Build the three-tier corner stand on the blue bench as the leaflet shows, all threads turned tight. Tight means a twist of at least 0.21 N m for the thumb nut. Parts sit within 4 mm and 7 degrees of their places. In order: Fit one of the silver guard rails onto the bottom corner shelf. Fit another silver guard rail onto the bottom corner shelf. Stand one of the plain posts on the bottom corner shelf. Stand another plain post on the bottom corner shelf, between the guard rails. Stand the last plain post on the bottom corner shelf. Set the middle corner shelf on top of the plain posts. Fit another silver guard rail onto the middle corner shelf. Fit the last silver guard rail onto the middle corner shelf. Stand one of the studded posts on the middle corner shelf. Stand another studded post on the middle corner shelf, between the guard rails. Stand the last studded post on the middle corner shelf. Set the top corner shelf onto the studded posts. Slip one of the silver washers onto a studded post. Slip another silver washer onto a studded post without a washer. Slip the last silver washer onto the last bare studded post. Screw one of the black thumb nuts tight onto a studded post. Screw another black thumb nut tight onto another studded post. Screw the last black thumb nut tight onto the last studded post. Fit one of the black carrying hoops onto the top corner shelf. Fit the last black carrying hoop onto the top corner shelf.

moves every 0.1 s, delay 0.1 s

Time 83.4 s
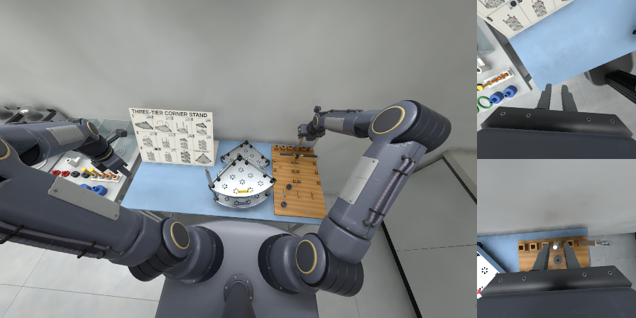C557 R589664390503591542600500492028e587560306 L390641324500600500582500443019e420535269

R501509504501500499472
R500503502
hold
hold
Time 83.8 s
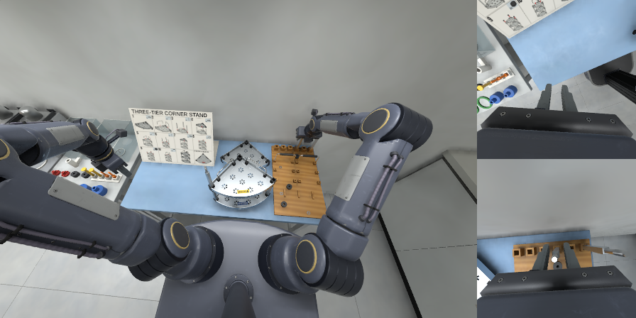C557 R589669393504590542600500492028e586564309 L390641324500600500582500443019e420535269

hold
hold
R501496499
R501482499
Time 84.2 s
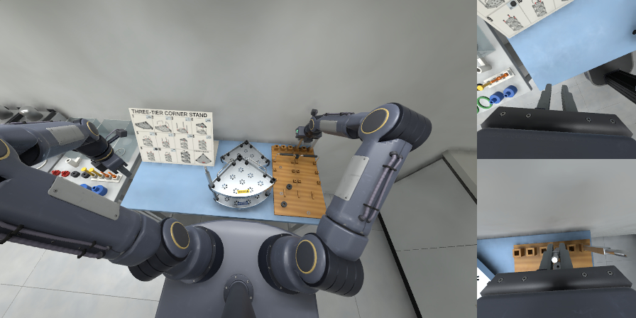C557 R589669393504590543600500491011e586564309 L390641324500600500582500443019e420535269

R500467499
R498462498500499500500
R493465496500498500500
R479469489500493500500
